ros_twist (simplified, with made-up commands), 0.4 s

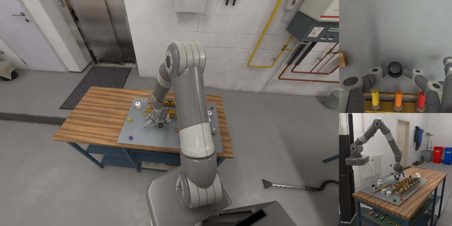R 548 -18 51, 0 -1 -100, 47 88 -1, 28, tips 0 -28 175, 30 108 170, 0 24 177, -30 108 169. Base. Head -22 51. Camera 10 128 861, 59 -24 -77, -38 -92 0

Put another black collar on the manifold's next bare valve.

twist: {linear: {x: 0.000, y: 0.001, z: 0.026}, angular: {x: 0.00, y: 0.00, z: 0.00}}
gripper: {position: 0.014}
thumb: {thumb_x: 0.000, thumb_y: 0.000, thumb_z: 0.000}
index: {index_x: 0.000, index_y: -0.013, index_z: 0.007}
middle: {middle_x: 0.000, middle_y: 0.000, middle_z: 0.000}
ring: {ring_x: 0.000, ring_y: -0.022, ring_z: 0.012}
cmd_vel: {linear: {x: 0.000, y: 0.000}, angular: {z: 0.000}}
head: {pan: 0.00, tilt: 0.00}
